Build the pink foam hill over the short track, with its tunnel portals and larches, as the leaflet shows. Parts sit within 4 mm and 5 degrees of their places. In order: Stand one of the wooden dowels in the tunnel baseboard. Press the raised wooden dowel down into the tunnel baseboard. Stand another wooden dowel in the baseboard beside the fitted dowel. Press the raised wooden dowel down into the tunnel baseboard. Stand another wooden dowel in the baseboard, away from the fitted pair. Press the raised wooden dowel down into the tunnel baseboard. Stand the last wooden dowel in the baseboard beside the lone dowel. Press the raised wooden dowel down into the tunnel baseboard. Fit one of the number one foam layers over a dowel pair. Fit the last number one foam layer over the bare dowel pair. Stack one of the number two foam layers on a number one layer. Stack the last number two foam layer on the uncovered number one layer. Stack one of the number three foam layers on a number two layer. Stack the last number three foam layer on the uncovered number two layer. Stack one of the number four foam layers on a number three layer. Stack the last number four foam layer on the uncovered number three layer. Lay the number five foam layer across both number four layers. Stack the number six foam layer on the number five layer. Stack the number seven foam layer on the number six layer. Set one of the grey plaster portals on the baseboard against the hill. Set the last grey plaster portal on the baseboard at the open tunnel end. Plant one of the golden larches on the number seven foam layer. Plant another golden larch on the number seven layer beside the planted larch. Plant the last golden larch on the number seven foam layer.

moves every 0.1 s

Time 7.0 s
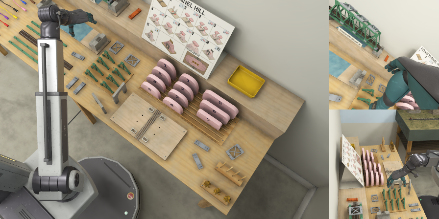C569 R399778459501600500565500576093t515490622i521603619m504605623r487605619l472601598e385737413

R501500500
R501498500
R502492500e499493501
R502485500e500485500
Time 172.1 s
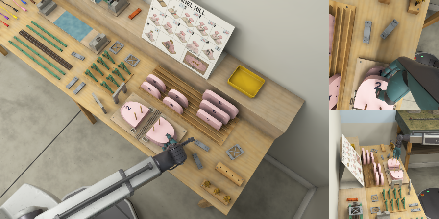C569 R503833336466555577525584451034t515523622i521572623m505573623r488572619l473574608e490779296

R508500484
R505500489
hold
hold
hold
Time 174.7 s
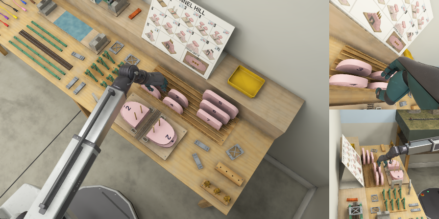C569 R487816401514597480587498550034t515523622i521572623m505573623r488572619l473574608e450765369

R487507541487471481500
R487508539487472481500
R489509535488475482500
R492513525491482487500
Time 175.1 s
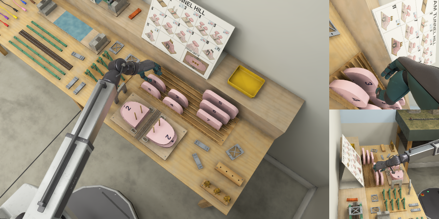C569 R482819417549584475559490580034t515523622i521572623m505573623r488572619l473574608e438774380

R496516514495490493500
R500511504499496498500
R501505500
hold
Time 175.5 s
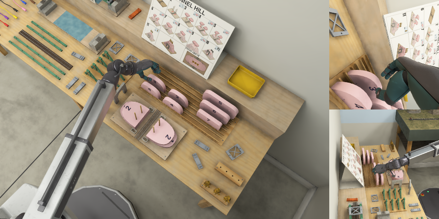C569 R481823419553581475554490584034t515523622i521572623m505573623r488572619l473574608e436779383

R501500500500500500500
hold
hold
hold
R502509499t500503500i500499500m499497500r500497500l500498500
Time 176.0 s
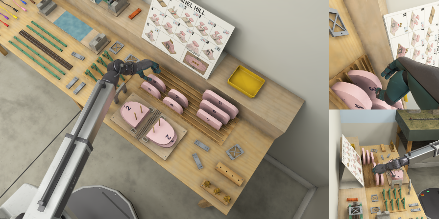C569 R481823419553581475553490584034t515523622i521572623m505573623r488572619l473574608e436779383

R502519498t500504500i500497500m499495500r500496500l500496500
R502523499t500504500r500496500
R502521499t500504500i500497500m500495500r500496500l500495500
R501513499i500497500m500495500r500496500l500495500
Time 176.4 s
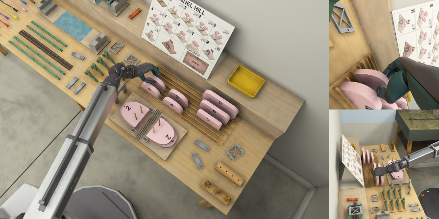C569 R482831419553581475553490584026t516527622i521569623m504567623r488568619l473570608e436787382

Rt499503500m500495500r500496500l500495500
Rt501503501i500497500m500495500r500496500l500495500
Ri500497500m500495500r500496500l500495500
Rt501498500i500497500m501500500r500496500l500495500
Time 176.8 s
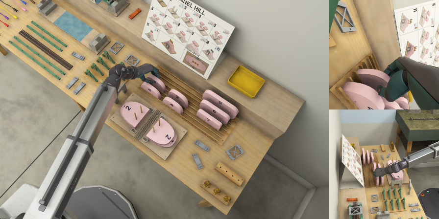C569 R482832419553581475553490584019t514530622i521565623m504562623r488563619l473563608e436787382

Ri500497500r500498500l500495500
R502501500i500497500r500501500l500495500
Ri500496500l500494499
Ri500496499l500495499
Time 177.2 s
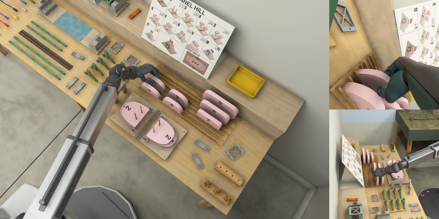C569 R482833419553581475553490584020t515528622i521562623m505563623r488562619l473557607e437788383

Ri500495499
Rt501507499i500498500m499498500l500504501
Rt501514496i500496499m500496498r500499500
Rt502519494i500493498m500495498r500498499
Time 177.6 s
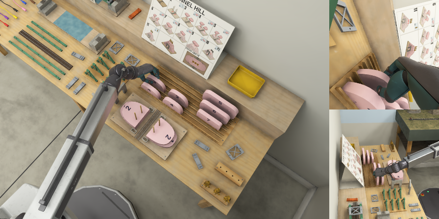C569 R482833419553581475553490584016t515530622i521561622m504562623r488563619l473558608e437788382

Rt501515495i499491498
Ri499489497m500495498l500499500
hold
R501497500t502514496m500495499l500498500
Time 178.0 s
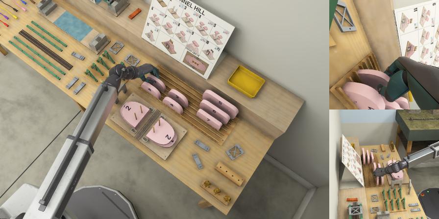C569 R482833419553581475553490584012t515533621i521559622m504560622r488561618l473558608e437788382

R501486500m500496499
R500473499499499500500
R498462495495497499500
R495460491491494497500
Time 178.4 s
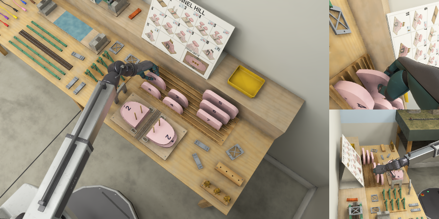C569 R482823418554580474552493585010t515534621i521559622m504560622r488561618l473557607e436779382

R490468486485489494500t502514495i500490497m500495499r500501500l500499500
R486479481479485491500
R484484478475483491500
R484484477475483491500
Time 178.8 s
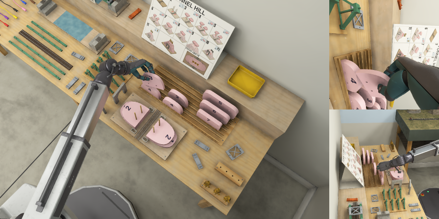C569 R476811411569564466534513593010t515534621i521558622m504559623r488562618l473556607e429770377

R485484477475484492500
R484485478474484492500
R485485478474485493500
R485485477473485493500
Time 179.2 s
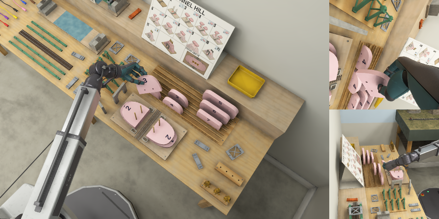C569 R470803401584541465515545588010t515534621i522558622m504559623r488562618l473556607e421766371

R485485477473485494500
R486485477473486494500
R486484477473487495500
R486484477472487496500
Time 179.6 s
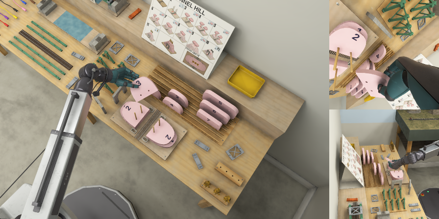C569 R463796391594520472504575566010t515534621i522558622m504559623r488562618l473556607e413762365

R487485477471487497500
R487484477471488498500
R487484477472488499500
R488485477472488500500
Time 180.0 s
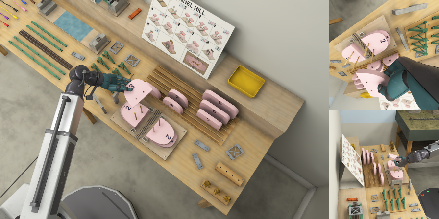C569 R457789382599507486497596529010t515534621i522558622m504559623r488562618l473556607e407758359

R488491478472489500500
R490501480475491501500
R494518486483494501500
R498532493491497500500
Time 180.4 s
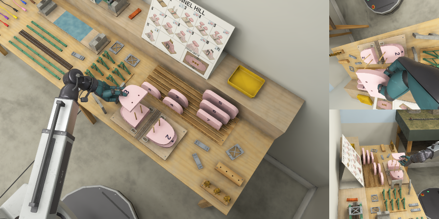C569 R453789374600505498495600495010t515534621i522558622m504559623r488562618l473556607e403759355

R500536498496499500500
R501534500t502515495m501495498l500499500
R501530500
R501524500
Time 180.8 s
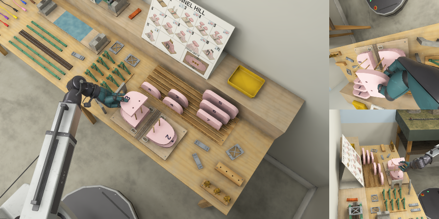C569 R453802373600504499496599491010t515534621i522558622m504559623r488562618l473555607e402772355

R501513500
hold
hold
hold
hold
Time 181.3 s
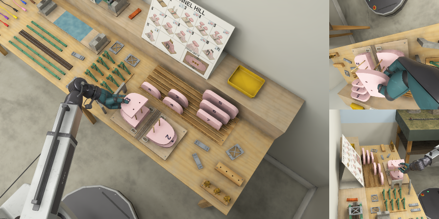C569 R452807373600505499495599491010t515534622i522558622m505559623r488562618l473555607e402774355

hold
R501501500
R501503499504499500500
R501505499507499501500
R502507498507499501500
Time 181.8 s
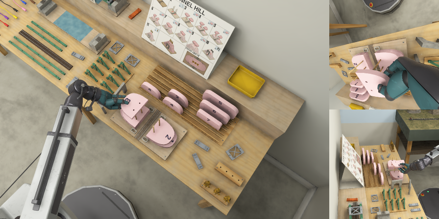C569 R452809373600505500495600498010t515534622i522558622m505559623r488562618l473555607e402775353

R502508499506499500500
R502507500
R501505500
R501506500
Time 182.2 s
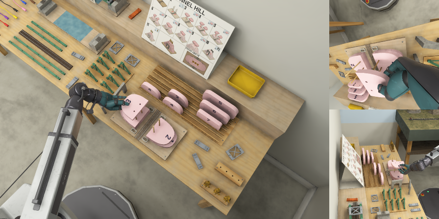C569 R453811373600505501495600502010t515534622i522558622m505559623r488562618l473555607e402777351

R501508500
R501508500
R501508500500501501500
R501507500t503515494m500494497
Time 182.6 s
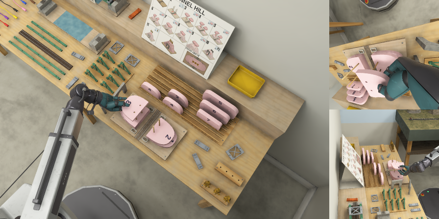C569 R453815373600505500495600502010t515534622i522558622m505559623r488562618l473555607e402780352

R501505500
hold
hold
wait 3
Rt501508498i499495499m500497499
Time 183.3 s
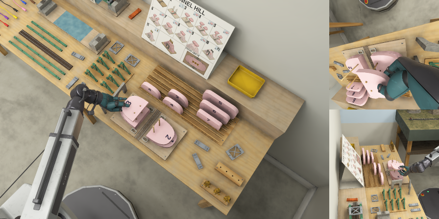C569 R452816373600506500494600502009t516534621i522558622m505558622r488562618l473555607e402781352

R501499500t500499500i500499500m500501500
R501498500i500501500r500501500l500501500
R501498500m500501500
R503498499t500500499i500501500r500502500l500502500
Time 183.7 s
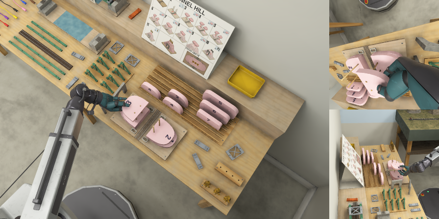C569 R452815373600506500494600502014t516531622i522560622m505560623r488563618l473555607e402780352

R504499497i500501500m500501499r500502500l500502500
R504504496t500497499i500505500m500505499r500505500l500505500
R504510495t500493500i500511500m500511500r500509501l500508500
R505516495t500490500i500511500m500512500r500510501l500515500
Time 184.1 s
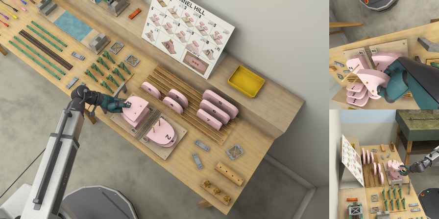C569 R454817371600506500494600502022t515528621i522565623m504565622r488568619l473560607e403782350

R504520496500500501500t500494500m500507500l500512500
R504516498500500507500t500498500i499502500m500502500r500503500l500510500
R504510499500500514500r500499500
R503507500500500518500t500501501r500498500
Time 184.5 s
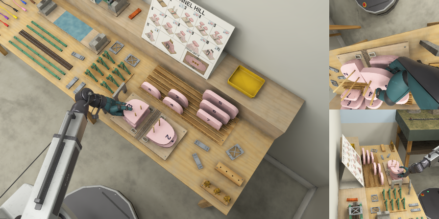C569 R455824370599515500485599501035t515523621i521572623m504572622r488574619l473574608e407784349

R501506500501500519500
R498505500501500519500
R496504500500500518500
R491503501500500518500
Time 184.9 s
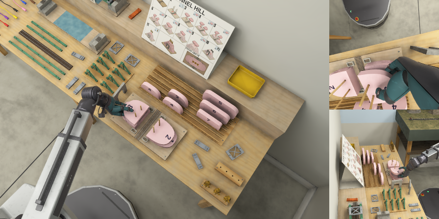C569 R453827370591541500459591502034t515523622i521572623m504572622r488573619l473575608e415777349

R487502500500500516500
R482500500500500510500
R481499500500500504500
R488499500
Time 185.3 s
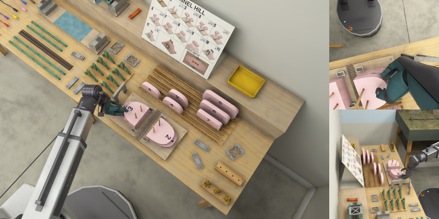C569 R445828370583555500445583501034t515523622i521572623m504572622r488573619l473575608e415774349

R497500500
hold
hold
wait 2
R501487500
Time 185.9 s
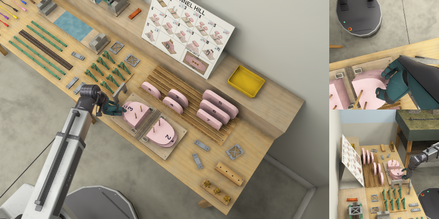C569 R444828370583555500445583502034t515523622i521572623m504572622r488573619l473575608e414774349

R502472500
R506456501503504502500
R513451504506509504500
R525465508510517508500
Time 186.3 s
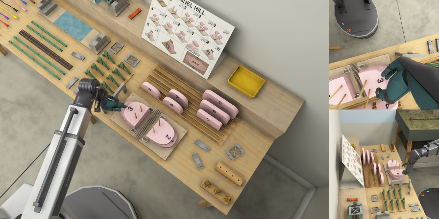C569 R446812371582558497443581509034t515523622i521572623m504572622r488573619l473575608e417760349

R535485512514524511500
R539496514516528513500
R539499513517528514500
R538499512516528514500
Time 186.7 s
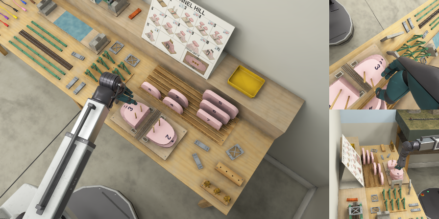C569 R461808376565574483440564548034t515523622i521572623m504572622r488573619l473575608e438754351

R538499511516528514500
R538499511515529514500
R538499510515529515500
R537500510515528515500
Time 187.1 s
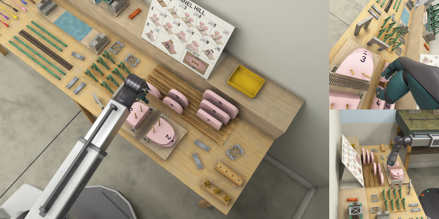C569 R475809381538590479457538582034t515523622i521572623m504572622r488573619l473575608e459753349

R537501509515528516500
R537501509514528516500
R537501508514528516500
R536501508514528517500
